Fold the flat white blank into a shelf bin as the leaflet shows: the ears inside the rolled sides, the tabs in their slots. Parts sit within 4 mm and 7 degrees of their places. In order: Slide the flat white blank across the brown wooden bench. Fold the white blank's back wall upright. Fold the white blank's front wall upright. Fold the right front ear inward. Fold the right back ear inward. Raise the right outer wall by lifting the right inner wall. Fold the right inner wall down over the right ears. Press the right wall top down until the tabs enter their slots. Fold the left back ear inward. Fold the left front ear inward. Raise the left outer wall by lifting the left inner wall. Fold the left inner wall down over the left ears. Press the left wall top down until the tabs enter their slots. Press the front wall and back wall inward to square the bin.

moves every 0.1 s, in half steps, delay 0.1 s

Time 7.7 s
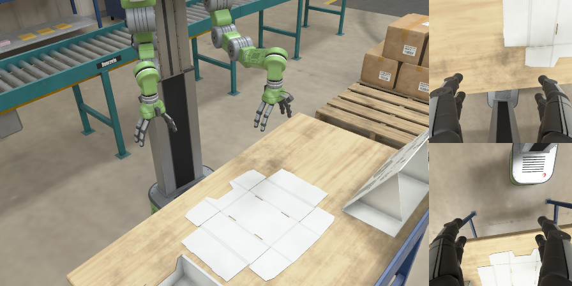C535 R436702565500600500579500562126t518426647i518574647m482574647r482426647e424667637 L551702583500600500421500438126t518574647i518426647m482426647r482574647e522654653

R500498503 L500498503
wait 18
B502498500
B507493501
B515486502
B523480502
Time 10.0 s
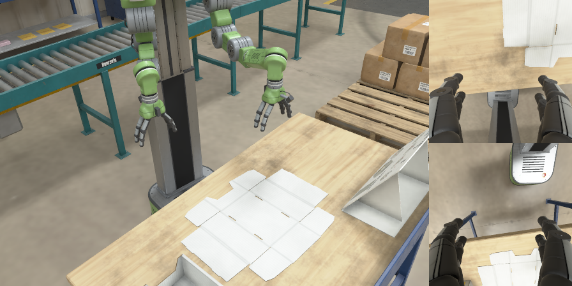C535 R436702565500600500579500562126t518426647i518574647m482574647r482426647e424667635 L551702582500600500421500438126t518574647i518426647m482426647r482574647e522654652

B530473503
B535468504
B540463505
B544460504
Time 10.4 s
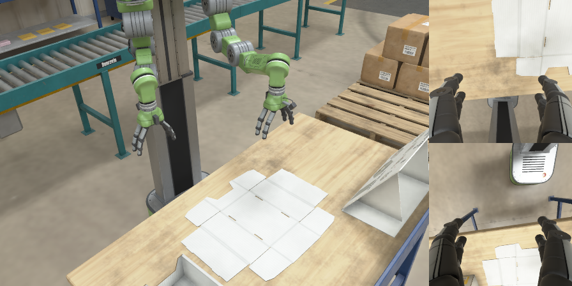C535 R436702548500600500578500562126t518426647i518574647m482574647r482426647e423667618 L551702566500600500422500438126t518574647i518426647m482426647r482574647e521654636

B547457505
B549455505
B550454506
B550455505
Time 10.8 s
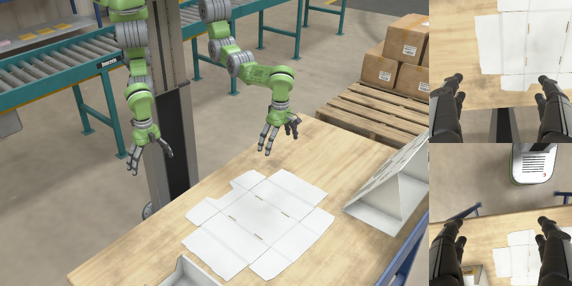C535 R436702520500600500577500564126t518426647i518574647m482574647r482426647e422667590 L550702540500600500423500436126t518574647i518426647m482426647r482574647e520654610

B548457505
B545459505
B541462505
B537467504
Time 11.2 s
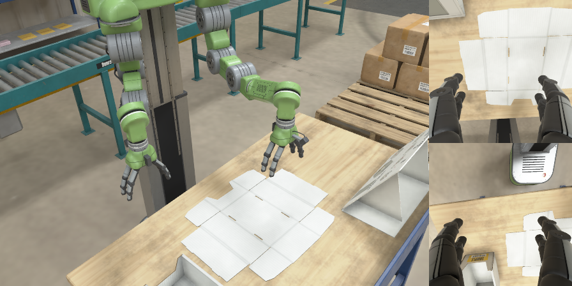C535 R437702487500600500576500565126t518426647i518574647m482574647r482426647e422667556 L551702510500600501424500435126t518574647i518426647m482426647r482574647e519654577

B531472503
B524478502
B517484502
B510491501
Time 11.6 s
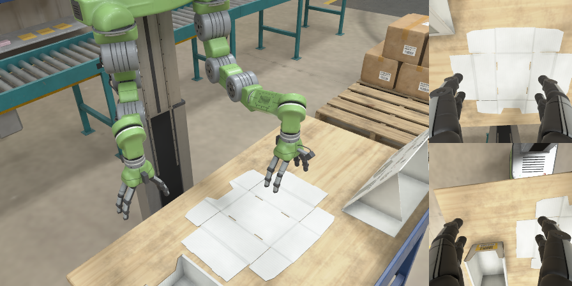C535 R437702470500600501575500566126t518426647i518574647m482574647r482426647e422667541 L551702494500600501424500434126t518574647i518426647m482426647r482574647e519654563

hold
hold
B500500500
R500506503e503508493 L500506503e503506493
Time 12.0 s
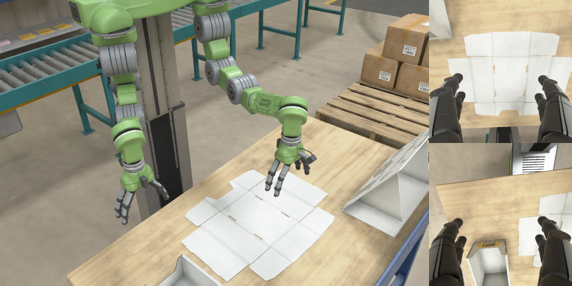C535 R438702469500600500575500566126t518426647i518574647m482574647r482426647e422667540 L551702492500600500425500434126t518574647i518426647m482426647r482574647e519654562

R499524496e501524494 L499524496e502522496
R501540494e500538497 L499540496e500536497
R500542500e502542499 L500542500e500542500
R499532506e500536500 L499532506e500536500
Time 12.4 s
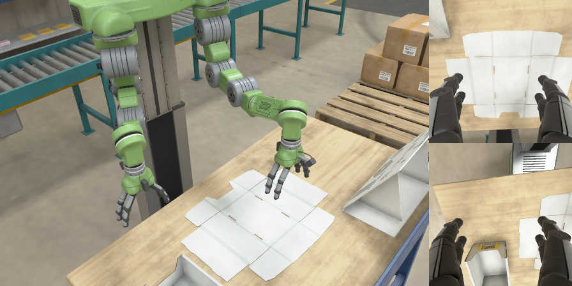C535 R438707468500600500575500566126t518426647i518574647m482574647r482426647e422672539 L551707492500600500425500434126t518574647i518426647m482426647r482574647e519659561

R499516506 L500516507e502522499
L499504506
hold
R500500503
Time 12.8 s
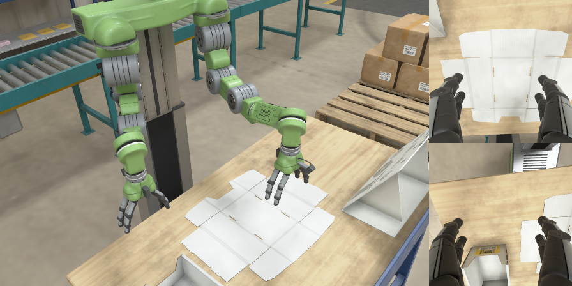C535 R438712469500600500575500566126t518426647i518574647m482574647r482426647e422677539 L551712492500600500425500434126t518574647i518426647m482426647r482574647e519664561

hold
Lt500499500i500501500m500501500r500499500
R512498499500492500500t500506500i500494500m500494500r500506500 L505502506500494500500t500494500i500506500m500506500r500494500
R530496493500482500500t500512500i500489500m500489500r500511500 L512506513500484500500t500488500i500512500m500512500r500488500
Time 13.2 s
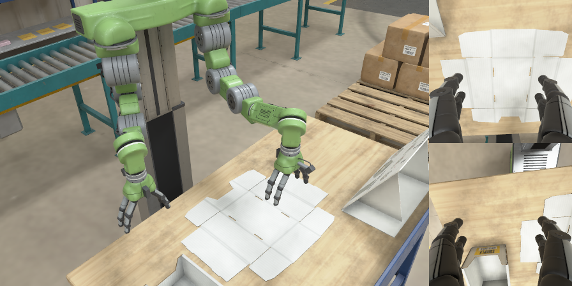C535 R438712469500600500575500566126t518426647i518574647m482574647r482426647e422677539 L551712492500600500425500434126t518574647i518426647m482426647r482574647e519664561

R547494486502470499500t500511500i500489500m500489500r500511500 L520512520502472499500t500489500i500511500m500511500r500489500
R562492480503462500500t500509499i500490499m500490499r500510499 L526518526503462500500t500491500i500511500m500511500r500489500
R572492477503456500500t500506500i500489500m500489500r500511500 L531520527503456500500t500494500i500511500m500511500r500489500
R575492478502454499500t500505500i500489500m500489500r500511500 L534522530503454500500t500495500i500511500m500511500r500489500
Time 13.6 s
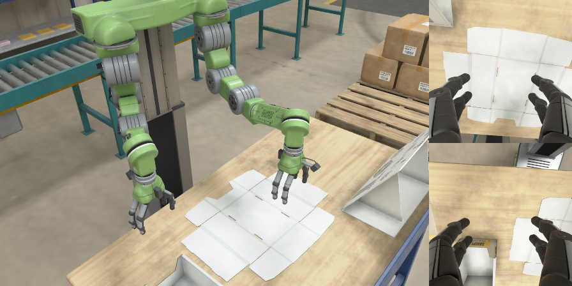C535 R449711465499600502557499582102t518441647i518559647m482559647r482441647e427673531 L556715496500600502442501418102t518559647i518442647m482442647r482558647e522667563

R574496476502454499500t500505500i500488500m500488500r500512500 L535522531502452499500t500495500i500511500m500511500r500489500
R574500476502452499500t500507500i500490499m500490499r500510499 L533522533502452499500t500493499i500510498m500510498r500490498
R572508477500450497500t500508500i500496500m500496500r500504500 L533520533504452499500t500492500i500504500m500504500r500496500
R571518479502452496500t500508500i500497499m500497499r500503499e538494460 L532522531504452499500t500492500i500503499m500503499r500497499
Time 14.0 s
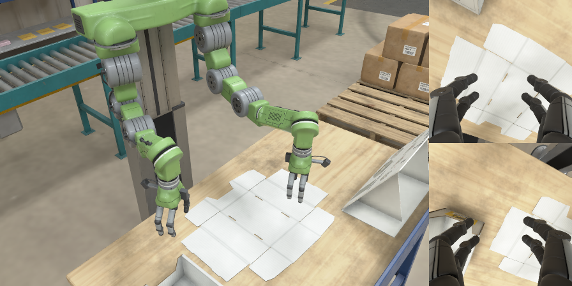C535 R463711460498600504529497596083t518447647i518546647m482546647r482454647e432671524 L563719502499600503471502404083t518553647i518454646m482454646r482546646e524670565

R568528478503452498500t500501500i500497500m500497500r500503500e538494463 L534522530503452500500t500501500i500507499m500507499r500493499e510506503
R566536479502452499500t500505500i500485498m500485498r500515498e522498479 L534522530503452500500t500491500i500521497m500521497r500479497e519512509
R565540480500452497500t500501500i500499499m500499499r500501499 L535522531503452500500t500498500i500500499m500500499r500500499
R562540480502454499500t500503499i500501500m500501500r500499500 L533522533502452499500i500497500m500497500r500503500
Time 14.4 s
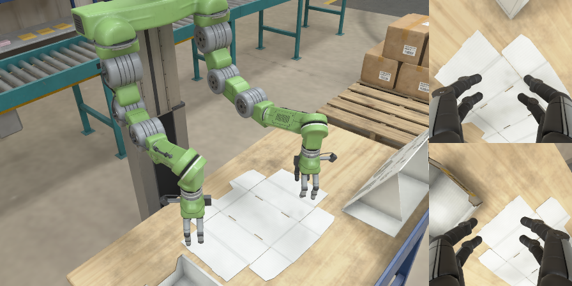C535 R479717455497600506492494600071t518453647i518540646m482540646r482460646e441669516 L570725508497600505507505400067t518547647i518463645m482463645r482537645e528673568

R564540479500454497500t500510499i500490498m500490498r500510498 L534520530503454498500t500500499i500490501m500490501r500510501
R562542480500452497500t500502499i500503500m500503500r500497500 L532522531504454499500
R562542480500452497500 L532520531503452500500t500499499
R562542480500454497500 L532522531502452499500
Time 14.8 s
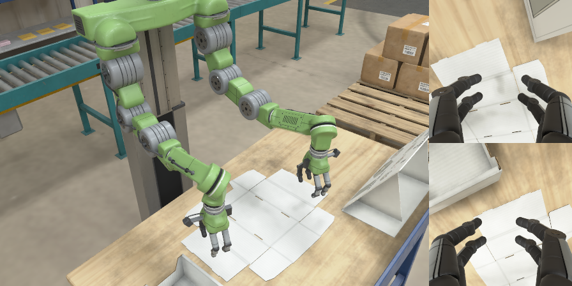C535 R493726450495600507458492590057t518461646i518534645m482534645r482466645e450669508 L578730514496600506542508409069t518543646i518459645m482459645r482541645e531676570

R552546483500462497500i500504500m500504500r500496500 L528528525502460499500i500499500m500499500r500501500
R536550489500472497500 L517538517502472499500
R518548494499484498500 L511538512502486499500
R504540499 L502532506
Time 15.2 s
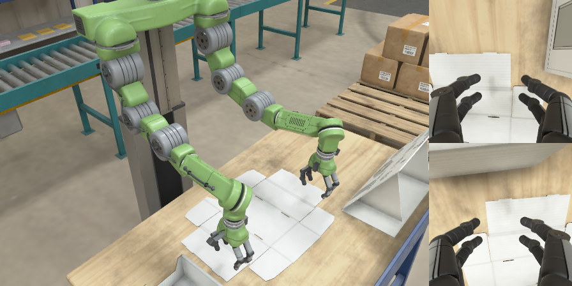C535 R504736446494600507434490574069t518457646i518542645m482542645r482458645e459667501 L584737519494600506567509426070t518543646i518457645m482457645r482543645e534679572

R497524500 L497520502
R496508501499500498500
hold
hold
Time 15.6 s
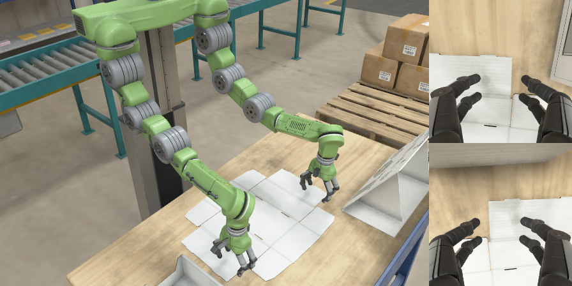C535 R505742445494600507432491573069t518457646i518543645m482543645r482457645e460669501 L584742520494600507568509427070t518543646i518457645m482457645r482543645e535680572

hold
hold
hold
R495496504 L497496502
hold
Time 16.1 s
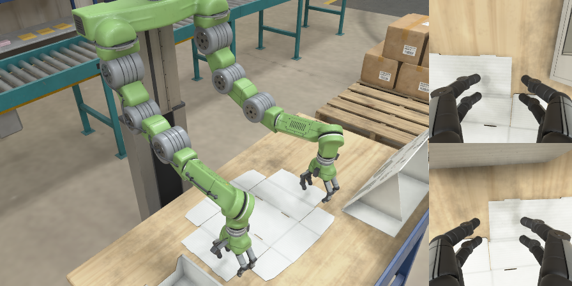C535 R505742445494600506432491573069t518457646i518543645m482543645r482457645e460669501 L584741520494600507568509427070t518543646i518457645m482457645r482543645e535680572

L498498504
hold
hold
R500514507 L494512505500498500500
R499526513 L489526505
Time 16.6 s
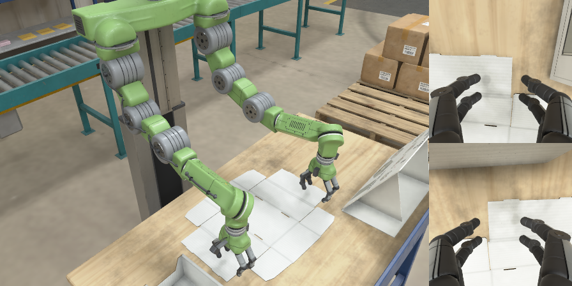C535 R505742446494600506432491573069t518457646i518543645m482543645r482457645e460670501 L584742520494600506568509427070t518543646i518457645m482457645r482543645e534681572

R499526513 L491528504
R497520510 L492520503
R492512513 L487510507
R490502520 L481502511
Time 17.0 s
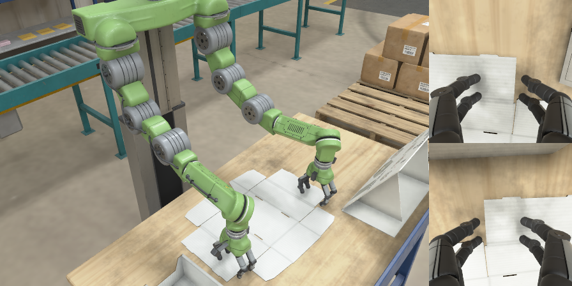C535 R505747447494600507432491573069t518457646i518543645m482543645r482457645e459672502 L583747520494600507568509428070t518543646i518457645m482457645r482543645e533683573

R481498528 L477498519
R473498534e477526529 L473498527500502500500
R464500538500502500500e470534534 L467498533
R460500544 L462498537500502500500
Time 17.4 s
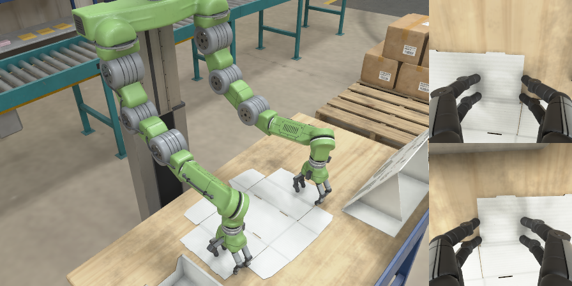C535 R501747454494600506432492573069t518457646i518543645m482543645r482457645e453679510 L578747525495600506568508427070t518543646i518457645m482457645r482543645e527687579

R453500548 L458502545
R450500553501502502500 L457500546501502502500
R452500549501504502500 L458500545501502502500
R456502544 L462502540501502502500
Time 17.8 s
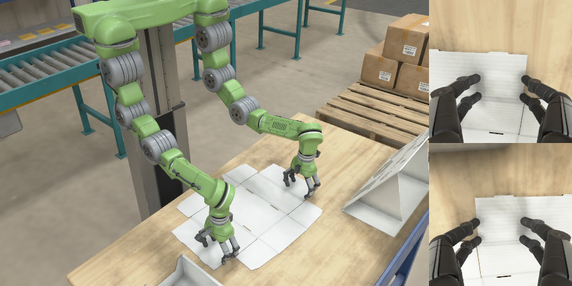C535 R492747463495600506433492574069t518457646i518543645m482543645r482456645e446683519 L570747533495600506567508426070t518543646i518457645m482457645r482544645e521691586

R464500538 L469502535501502502500
R470500534 L472500530501502502500r500498500
R476500525501502502500r500502500 L478500524
R482500520 L483500517
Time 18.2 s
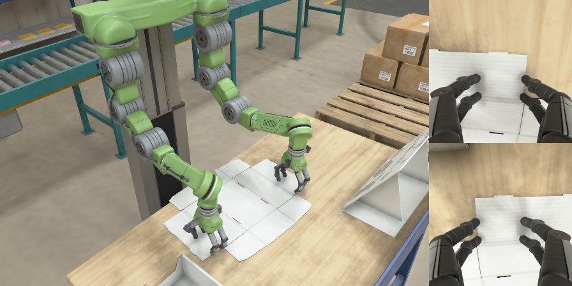C535 R484747471495600506434492575069t518457646i518543645m482543645r482456645e438686527 L563747540494600506566508425070t518543646i518457645m482457645r482544645e514694593

R489500513 L490500510r500497500
hold
hold
hold
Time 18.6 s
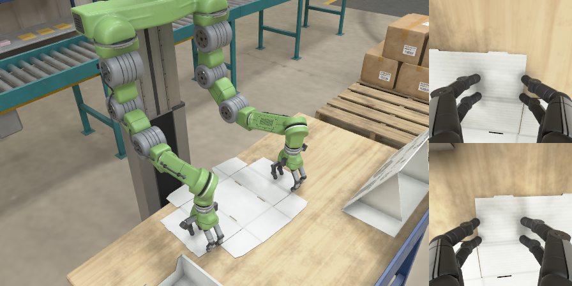C535 R482747474494600506435492575069t518457646i518543645m482543645r482456645e436687530 L561747543494600506566508425070t518543646i518457645m482457645r482543645e512694595

hold
R499472506t500502496i500497496m500497496 L497474500t500497496i500502496m500502496r500499500
R502446516t500507491i500492489m500492489 L497450492500502500500t500493491i500508489m500508489
R507456551499500498500t500511487i500489486m500489486 L494452457499508498500t500489487i500511486m500511486r500501500
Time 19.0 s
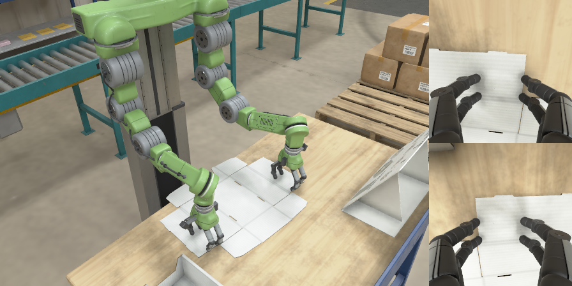C535 R482745474494600507435491575068t518458645i518542644m482542644r482457645e436686530 L561745542494600507566509425068t518542645i518458644m482458644r482542645e513694595

R510486589498500497500t500512494i500495501m500495501r500510498 L489472424500512500500t500488494i500506501m500506501r500491498
R512502605498500497500t500512499i500485500m500485500r500526490 L487486406500514500500t500489499i500516500m500516500r500474490
R514508605498500497500t500495503i500498496m500498496r500502494 L486492402499514498500t500505503i500502496m500502496r500497494
R516510607498500497500t500493500i500503494m500503494r500499489 L485496400497514500500t500507500i500497494m500497494r500501489
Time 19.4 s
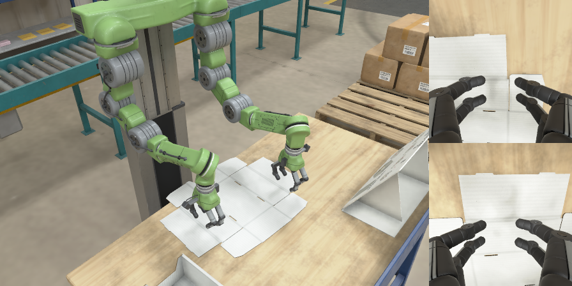C535 R484740493496600504434495575037t518474635i518527637m482527637r482474640e428688543 L559738526495600507559509420037t518527635i518474637m482474637r482526640e518688581

R514510608498500497500t500494497i500506495m500506495r500492494 L485496400497514500500t500506497i500493495m500493495r500508494
R514510608498500497500t500501495i500502498m500502498r500499494 L486494402497514500500t500499496i500497498m500497498r500501494
R513512607498500497500t500503496i500500499m500500499r500501497 L485498404496514498500t500497496r500499497
R511518593t500504499i500494498m500494498r500507497 L488516418496512498500t500495499i500506498m500506498r500494498
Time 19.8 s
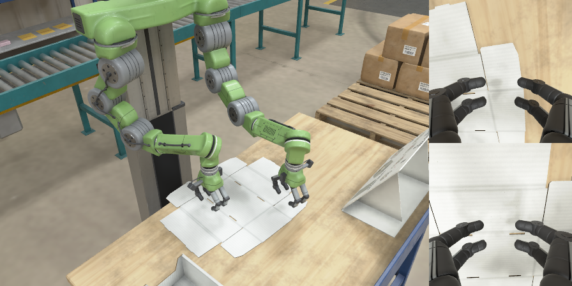C535 R488742515498600500434499575047t518467632i518531631m482531631r482468632e420691550 L556738504496600508550509414048t518533633i518469631m482469631r482532632e521680565

R510528572500500497500t500510498i500484494m500484494r500516494 L489534437496508498500t500490497i500516493m500516493r500484493
R506538540t500501500i500498499m500498499r500502499 L494542465497504500500t500500499i500502499m500502499r500497499
R502540516i500506502m500506502r500494502 L499540488i500494502m500494502r500505501
R498536504t500495500r500491503 L501526502
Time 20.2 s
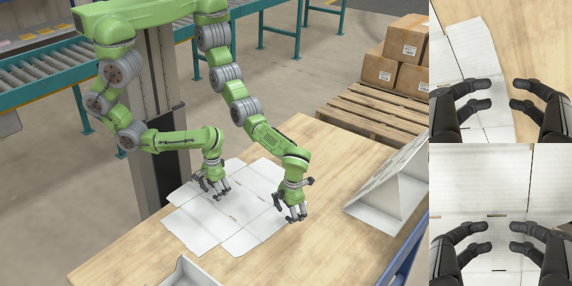C535 R490748527499600500434500575031t518474631i518521627m482521627r482478628e417693551 L554744493497600508545508411031t518526630i518479627m482479627r482522628e522676557

R500526503
R500516503
Rt500498501i500502501m500502501
Ri500503502m500503502r500497502
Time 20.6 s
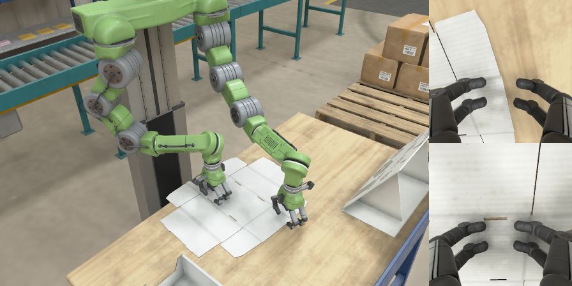C535 R490752528500600500434500575042t518470630i518529629m482529629r482471629e417695551 L553747493497600507545507411045t518531631i518470630m482470630r482530630e522677557

hold
Rt500498502i500503503m500503503
Ri500504503m500504503r500496503
Rr500495503 L501500502
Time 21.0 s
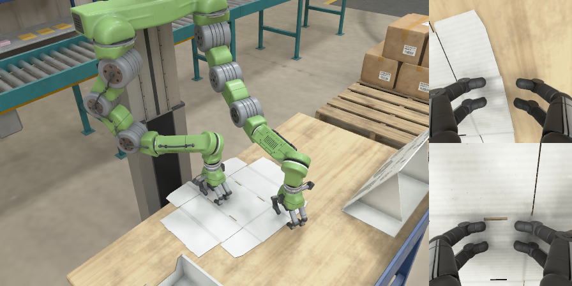C535 R490752528500600500434500575042t518471630i518529629m482529629r482472629e417695551 L554747492497600507545507411045t518531631i518470630m482470630r482530630e522677557

Ri500504503m500504503 L504500502
Rt500497502r500494503
Rt500497503i500505504m500505504
hold
Ri500505504r500493504
Rt500496502m500506503 L500506503
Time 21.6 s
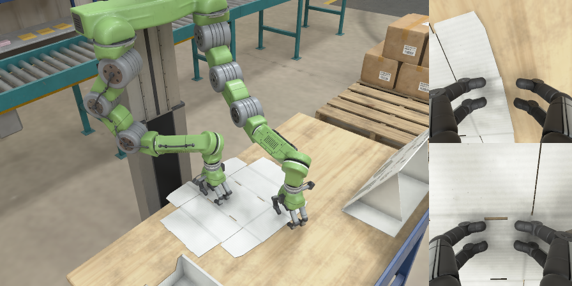C535 R490752527500600500434500575043t518471631i518529630m482529630r482470630e417695551 L554747493497600507545507411045t518531631i518470630m482470630r482530630e522677557

R498518504i500506504m500506503 L496520505
L494524509
Rt500496502r500493503 L491516514
Ri500506504 L487508517
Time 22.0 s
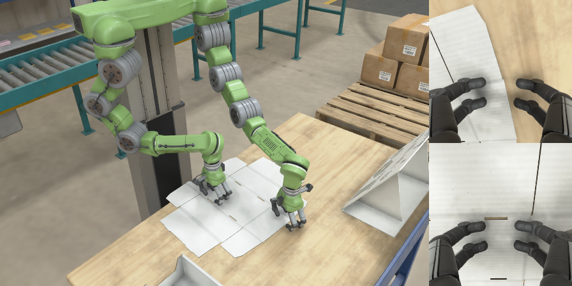C535 R490752527501600500434500575044t518470631i518530630m482530630r482470630e417695551 L553751494497600507545507411045t518531631i518470630m482470630r482530630e521679559

Rm500507504 L487504517
Ri500507504 L491500514500500507500
Rr500493503 L496496508504502522500
Rr500493503 L498492504505502534500
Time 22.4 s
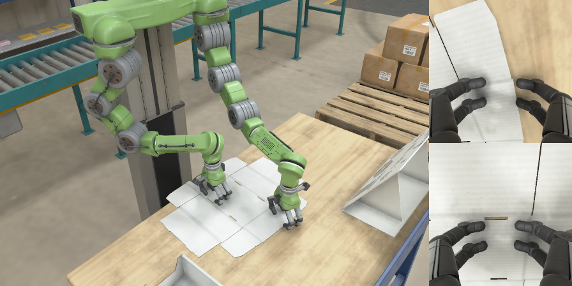C535 R490752527500600500434500575044t518469631i518530630m482530630r482470630e417695551 L551751497490599507545511411045t518531631i518470630m482470630r482535631e522680560

L500490503502502538500r500494499
Ri500507504r500493503 L500490503498504538500r500493499
Rm500507503 L498492504495504538500r500492498e552442477
Rt500497501e496498501 L495494504494496529500r500491498
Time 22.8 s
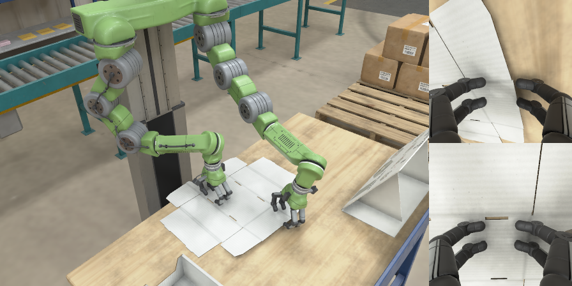C535 R490752527500600500434500575045t518469631i518530630m482530631r482469631e417694551 L550749496467594507539521410045t518531630i518470630m482470630r482535632e530671555

L491496504496482515500t500500501r500490498
R494520505 L487498507498472504500r500490498
L485500506498468501500
L484500504501468502500r500490497
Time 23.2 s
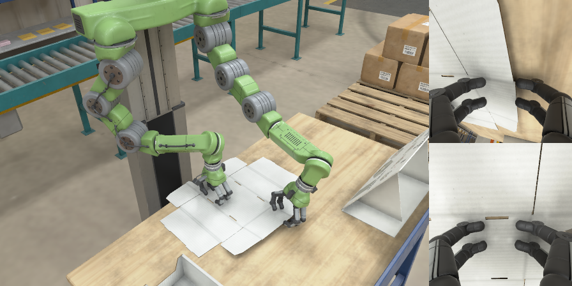C535 R490752527500600500434500575047t518468631i518531630m482531631r482469631e417694551 L549748496458591499550522416045t518531631i518470630m482470630r482533631e533672558

L485502503501468502500
Rt500499501 L484502502500468503500t500499499r500490497
L484502502500468503500
Rm500505503r500494503 L487494502503468500500r500490498
